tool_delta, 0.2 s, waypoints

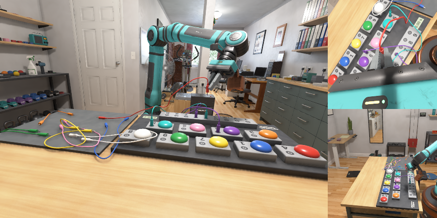R 189 94 644, -53 77 -35, -55 0 84, 11. Base. Camera 289, 1 29 96, 100 -3 0

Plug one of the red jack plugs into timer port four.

R428474473503511497489 B500500500
